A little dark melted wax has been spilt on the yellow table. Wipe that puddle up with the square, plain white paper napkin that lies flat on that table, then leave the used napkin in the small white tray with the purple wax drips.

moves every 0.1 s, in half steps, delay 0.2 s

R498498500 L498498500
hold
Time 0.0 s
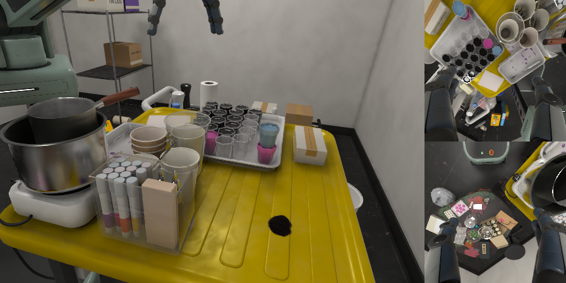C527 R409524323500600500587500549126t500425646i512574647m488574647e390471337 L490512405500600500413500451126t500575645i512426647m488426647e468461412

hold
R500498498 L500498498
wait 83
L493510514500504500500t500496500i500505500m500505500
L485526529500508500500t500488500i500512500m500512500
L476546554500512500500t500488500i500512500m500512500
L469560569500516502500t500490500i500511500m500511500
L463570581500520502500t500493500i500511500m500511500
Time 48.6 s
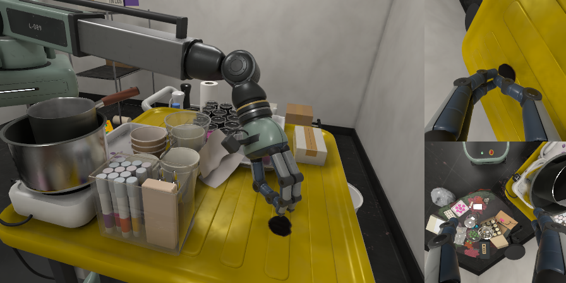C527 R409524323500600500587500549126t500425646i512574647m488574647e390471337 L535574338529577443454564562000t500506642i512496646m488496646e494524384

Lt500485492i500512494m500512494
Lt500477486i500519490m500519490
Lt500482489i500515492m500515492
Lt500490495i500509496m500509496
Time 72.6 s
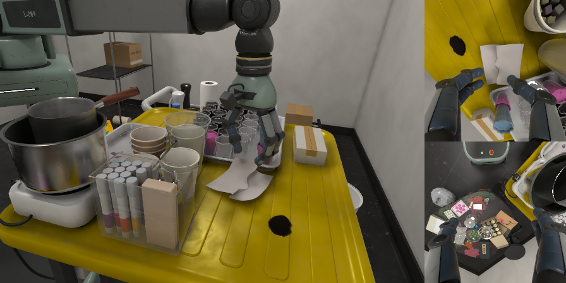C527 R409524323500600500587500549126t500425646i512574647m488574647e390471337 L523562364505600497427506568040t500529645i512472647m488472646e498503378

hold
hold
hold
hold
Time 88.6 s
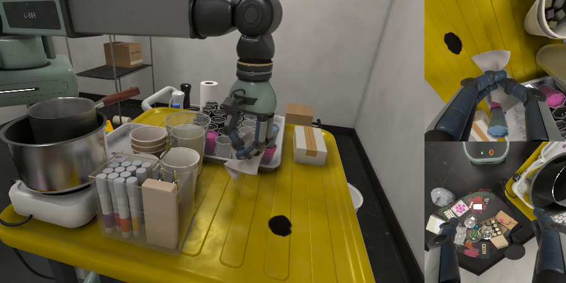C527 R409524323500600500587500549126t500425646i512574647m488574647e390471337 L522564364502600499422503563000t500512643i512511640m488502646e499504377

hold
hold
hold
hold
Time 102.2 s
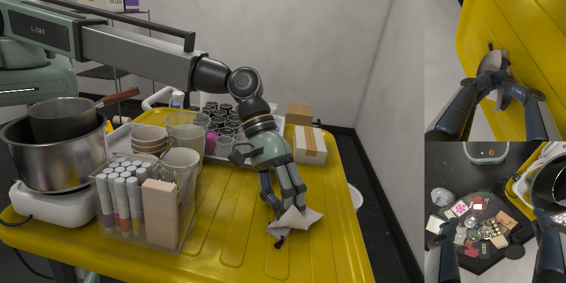C527 R409524323500600500587500549126t500425646i512574647m488574647e390471337 L538580341531574441462567564000t500510642i512510640m488501646e497531387

L471502465
L489502455
L508502458
L524502465
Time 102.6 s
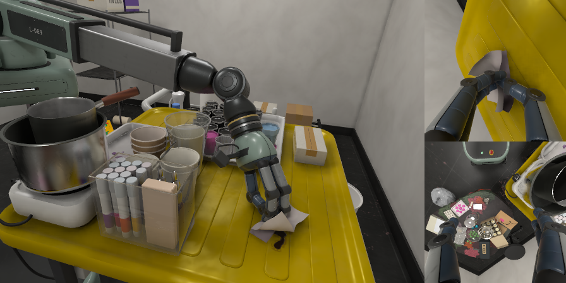C527 R409524323500600500587500549126t500425646i512574647m488574647e390471337 L532580337531574441463567564000t500510642i512510640m488501646e491531384

L535502481
L540502496
L538502515
L530502529
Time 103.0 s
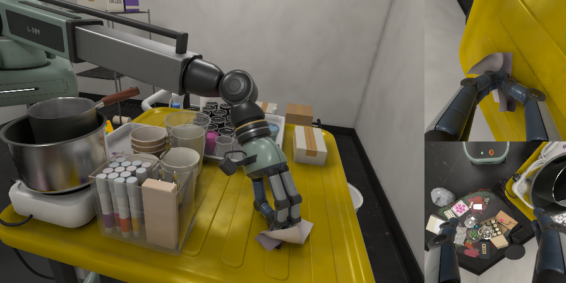C527 R409524323500600500587500549126t500425646i512574647m488574647e390471337 L536580333531574440463567564000t500510642i512510640m488501646e494531381

L514502542
L495502546
L473502540
L459502529
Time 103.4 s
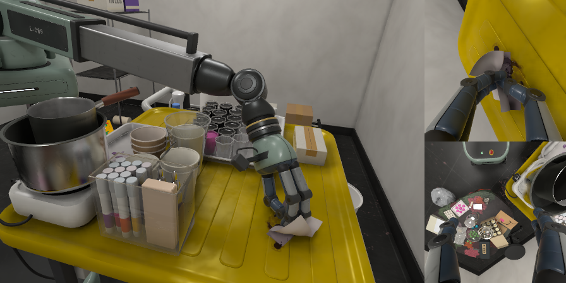C527 R409524323500600500587500549126t500425646i512574647m488574647e390471337 L540580338531574440463567564000t500510642i512510640m488501646e498531385

L448502506
L448502484
L459502459
L479502445
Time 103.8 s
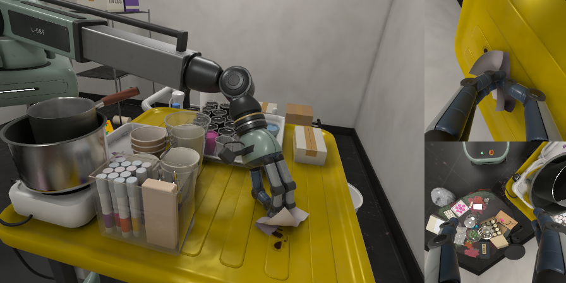C527 R409524323500600500587500549126t500425646i512574647m488574647e390471337 L534580341531574440463567564000t500510642i512510640m488501646e493531388

L504502440
L528502447
L549502468
L560502492
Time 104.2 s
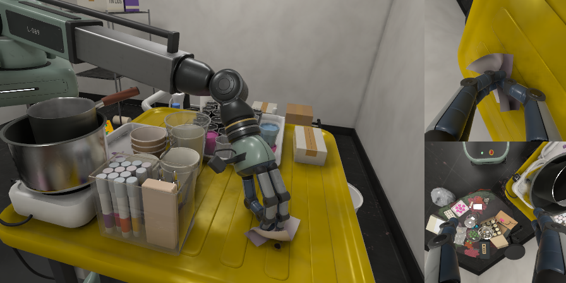C527 R409524323500600500587500549126t500425646i512574647m488574647e390471337 L531580333531574441463567564000t500510642i512510640m488501646e490531382

L555502522
L544502544
L518502558
L492502563
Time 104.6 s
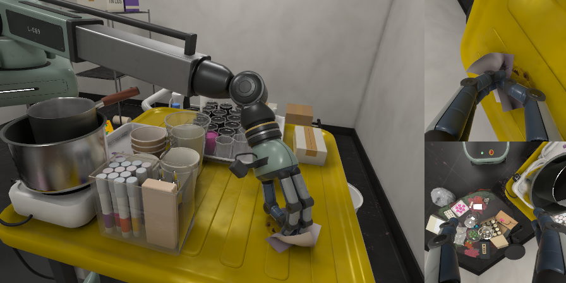C527 R409524323500600500587500549126t500425646i512574647m488574647e390471337 L541580333531574440463567564000t500510642i512510640m488501646e500531381

L465502550
L447502533
L440502504
L441502479
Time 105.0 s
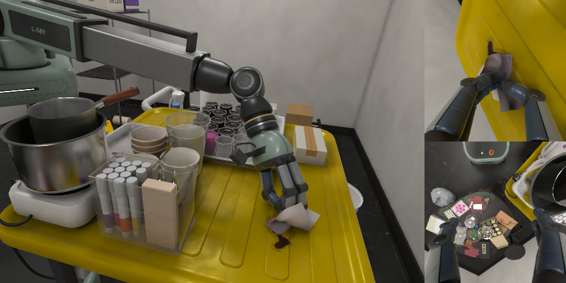C527 R409524323500600500587500549126t500425646i512574647m488574647e390471337 L539580341531574440463567564000t500510642i512510640m488501646e498531387

L456502456
L478502443
L507502442
L529502449
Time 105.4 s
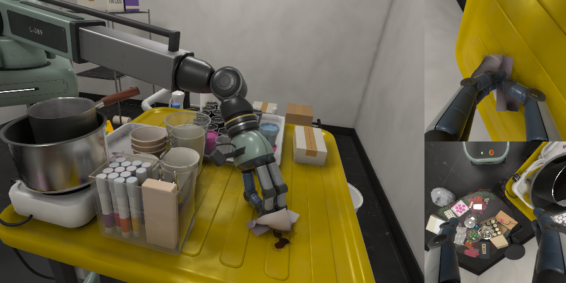C527 R409524323500600500587500549126t500425646i512574647m488574647e390471337 L531580338531574440463567564000t500510642i512510640m488501646e490531387

L547502470
L554502493
L549502519
L536502538
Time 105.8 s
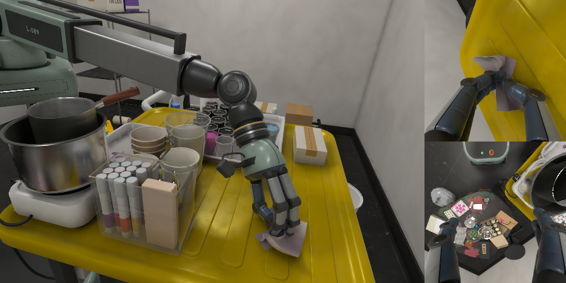C527 R409524323500600500587500549126t500425646i512574647m488574647e390471337 L536580331531574440463567564000t500510642i512510640m488501646e496531379

L516500550
L496500552
L473502540
L458502527
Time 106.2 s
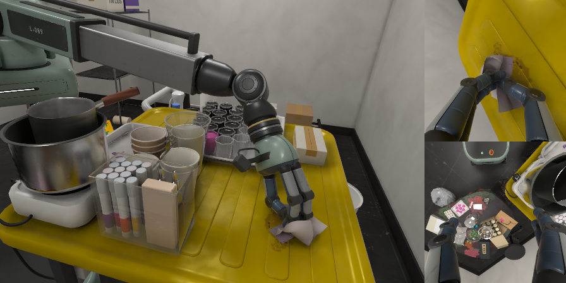C527 R409524323500600500587500549126t500425646i512574647m488574647e390471337 L541580337531574440463567564000t500510642i512510640m488501646e500531383

L452502503
L454502485
L467502468
L484502460
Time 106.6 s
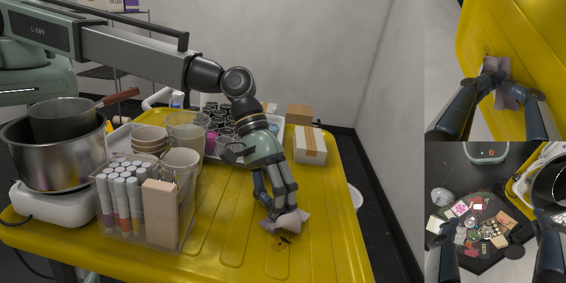C527 R409524323500600500587500549126t500425646i512574647m488574647e390471337 L535580341531574440463567564000t500510642i512510640m488501646e494531388

L504502458
L519502464
L531502480
L534502495
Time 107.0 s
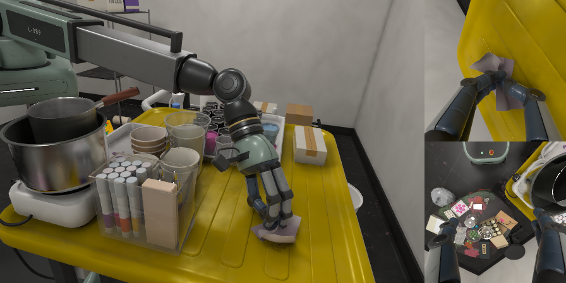C527 R409524323500600500587500549126t500425646i512574647m488574647e390471337 L533580335531574441463567564000t500510642i512510640m488501646e491531383

L531502510
L523502522
L510502529
L498500529
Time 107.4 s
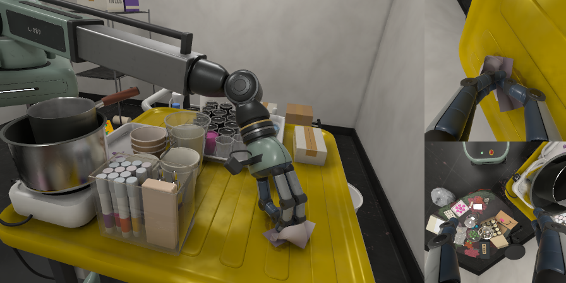C527 R409524323500600500587500549126t500425646i512574647m488574647e390471337 L538580334531574440463567564000t500510642i512510640m488501646e496531381

L484500524
L479498516
L481482508
L489462504
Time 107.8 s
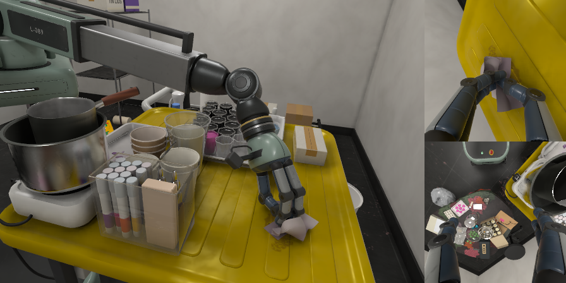C527 R409524323500600500587500549126t500425646i512574647m488574647e390471337 L537580338531574440463567564000t500510642i512510640m488501646e497531385

L493432504502498502500
L493410505507496503500
L488396513512490508500
L482394520518486511500
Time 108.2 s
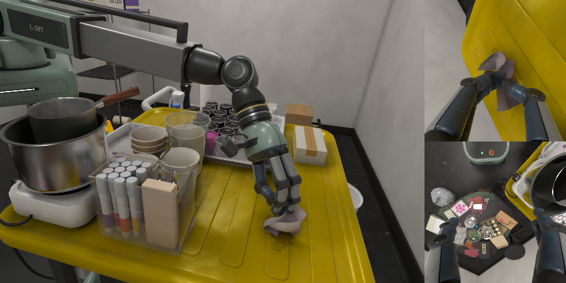C527 R409524323500600500587500549126t500425646i512574647m488574647e390471337 L535571339531575442462566565000t500510642i512510640m488501646e494523386

L477402527524480516500
L475414529528478517500
L477430529527480515500
L478442525525482513500
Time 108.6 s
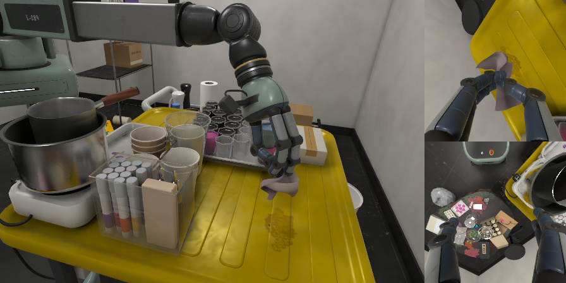C527 R409524323500600500587500549126t500425646i512574647m488574647e390471337 L532556343530582452452556567000t500510642i512510640m488501646e492509384

L484458520518486511500
L488470513514490507500
L493482507
hold
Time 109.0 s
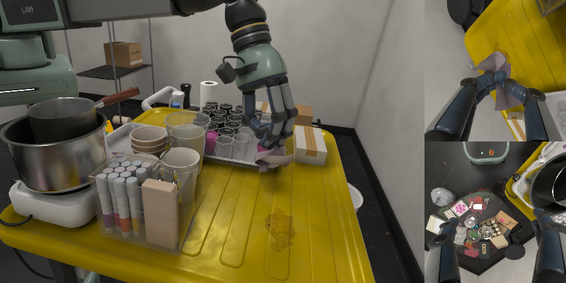C527 R409524323500600500587500549126t500425646i512574647m488574647e390471337 L529547348528591468441543569000t500510642i512510640m488501646e490494379

hold
L498498500500500502500
hold
hold
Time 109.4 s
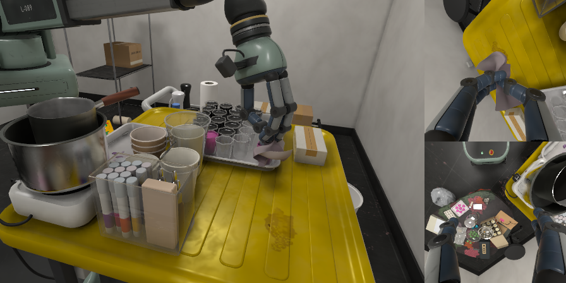C527 R409524323500600500587500549126t500425646i512574647m488574647e390471337 L529546348527591469440541569000t500510642i512510640m488501646e490493379

hold
hold
hold
hold
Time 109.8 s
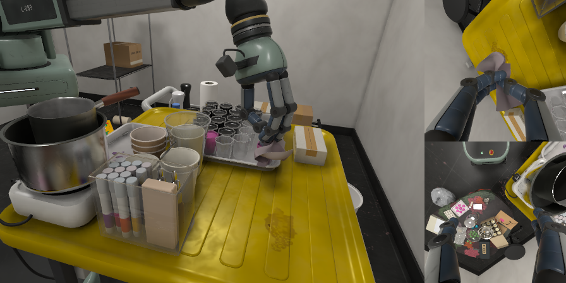C527 R409524323500600500587500549126t500425646i512574647m488574647e390471337 L529546348527591469440541569000t500510642i512510640m488501646e491493379

hold
hold
hold
hold
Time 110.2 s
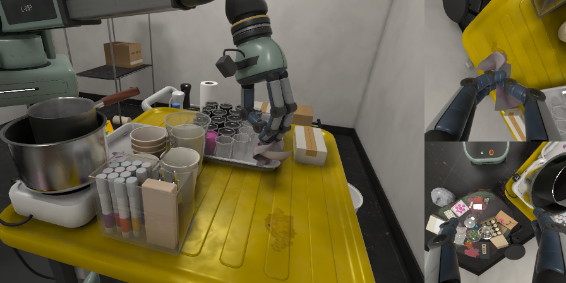C527 R409524323500600500587500549126t500425646i512574647m488574647e390471337 L529546348526591469440541569000t500510642i512510640m488501646e491493379

hold
hold
hold
hold
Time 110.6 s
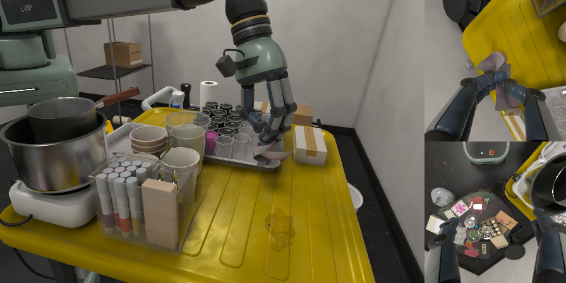C527 R409524323500600500587500549126t500425646i512574647m488574647e390471337 L529546348526591469440541569000t500510642i512510640m488501646e491493379

hold
hold
hold
hold
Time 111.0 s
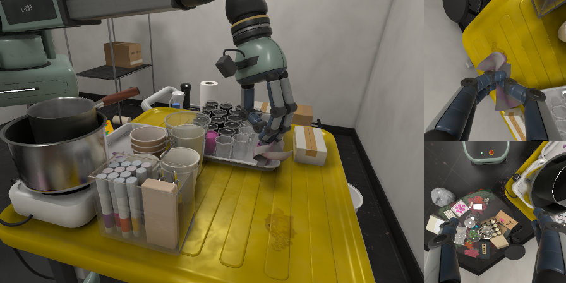C527 R409524323500600500587500549126t500425646i512574647m488574647e390471337 L529546348526591469440541569000t500510642i512510640m488501646e491493379

hold
hold
hold
hold
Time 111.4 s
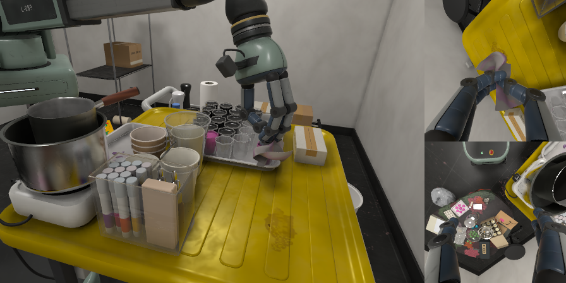C527 R409524323500600500587500549126t500425646i512574647m488574647e390471337 L529546348526591469440541569000t500510642i512510640m488501646e491493379

hold
hold
hold
hold
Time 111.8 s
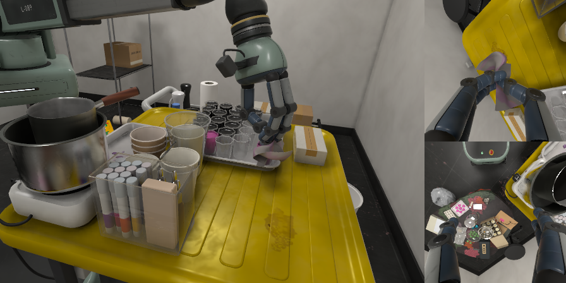C527 R409524323500600500587500549126t500425646i512574647m488574647e390471337 L529546348526591469440541569000t500510642i512510640m488501646e491493379

hold
hold
hold
hold
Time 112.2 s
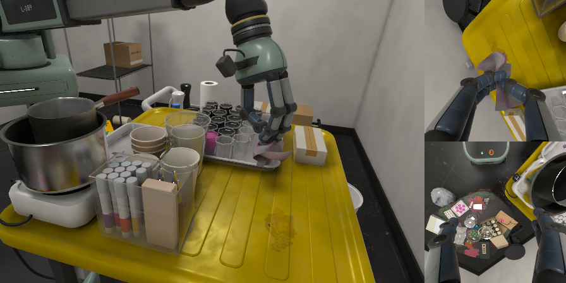C527 R409524323500600500587500549126t500425646i512574647m488574647e390471337 L529546348526591469440541569000t500510642i512510640m488501646e491493379

hold
hold
hold
hold
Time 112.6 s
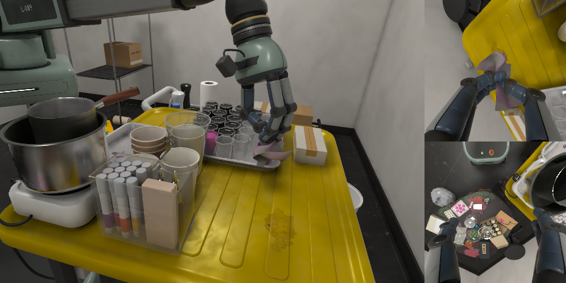C527 R409524323500600500587500549126t500425646i512574647m488574647e390471337 L529546348526591469440541569000t500510642i512510640m488501646e491493379

hold
hold
hold
hold
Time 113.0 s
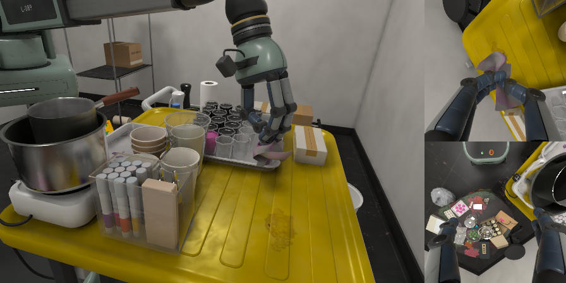C527 R409524323500600500587500549126t500425646i512574647m488574647e390471337 L529546348526591469440541569000t500510642i512510640m488501646e491493379

hold
hold
hold
hold
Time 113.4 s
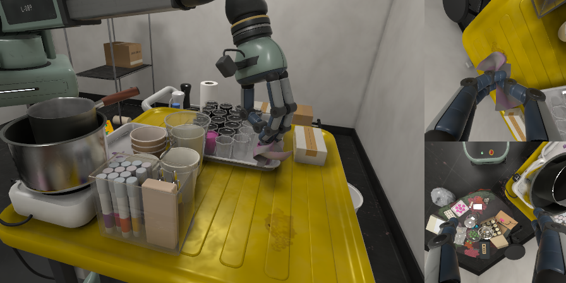C527 R409524323500600500587500549126t500425646i512574647m488574647e390471337 L529546348526591469440541569000t500510642i512510640m488501646e491493379

hold
hold
hold
hold
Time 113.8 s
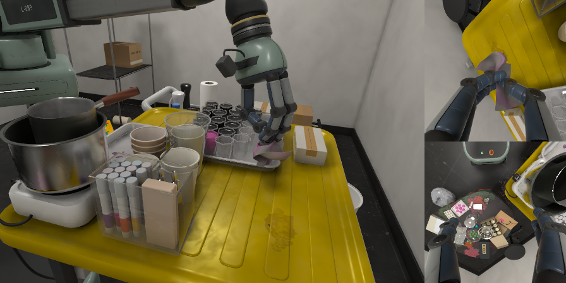C527 R409524323500600500587500549126t500425646i512574647m488574647e390471337 L529546348526591469440541569000t500510642i512510640m488501646e491493379

hold
hold
hold
hold
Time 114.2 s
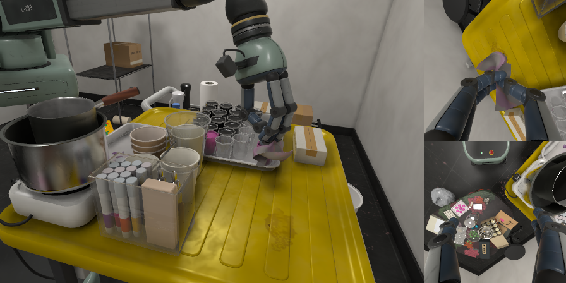C527 R409524323500600500587500549126t500425646i512574647m488574647e390471337 L529546348526591469440541569000t500510642i512510640m488501646e491493379

hold
hold
hold
hold
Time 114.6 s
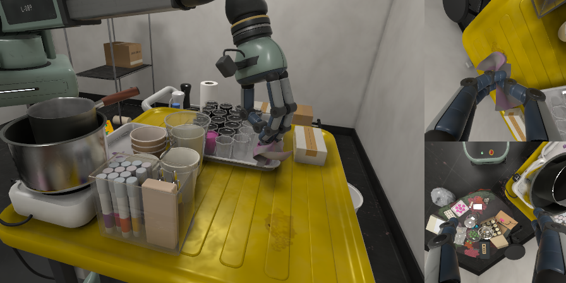C527 R409524323500600500587500549126t500425646i512574647m488574647e390471337 L529546348526591469440541569000t500510642i512510640m488501646e491493379

hold
hold
hold
hold
